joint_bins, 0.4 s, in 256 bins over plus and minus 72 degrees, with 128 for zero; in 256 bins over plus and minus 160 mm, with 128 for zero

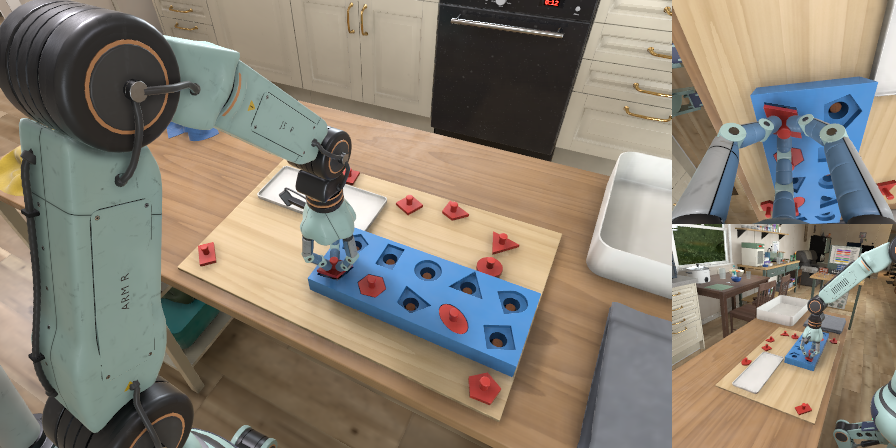R joints 4 7 122 1 40 31, 365 -29 873, 0 0 -100, 81 -59 0, 9, tips 0 -12 146, 10 6 147, -11 7 147. Torso joints 172. Base. Camera -78 -353 1526, 57 40 -71, 50 -86 -8

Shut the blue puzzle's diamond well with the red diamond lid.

128 130 129 128 126 128 0 128 128 128 128 128 128 128 128 128 128 128 128 128
